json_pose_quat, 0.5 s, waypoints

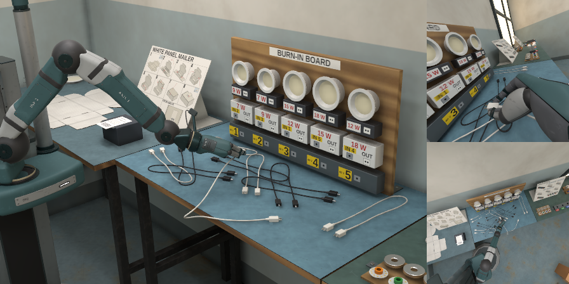R 535 510 103, 8 86 -50, 100 -8 1, 3, tips 15 34 124, 16 59 126, 7 45 63. Base. Camera 1642 -682 802, -66 65 -38, 71 70 -5
{"arm": {"position": [0.535, 0.510, 0.103], "rotation": [0.333, -0.635, -0.590, -0.371], "gripper": 0.003, "thumb": [0.015, 0.034, 0.124], "index": [0.016, 0.059, 0.126], "middle": [0.007, 0.045, 0.063]}, "base": [0.000, 0.000, 0.000]}

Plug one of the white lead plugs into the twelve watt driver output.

{"arm": {"position": [0.617, 0.615, 0.126], "rotation": [0.313, -0.633, -0.625, -0.333], "gripper": 0.000, "thumb": [0.017, 0.053, 0.117], "index": [0.019, 0.040, 0.119], "middle": [0.006, 0.045, 0.064]}, "base": [0.000, 0.000, 0.001]}
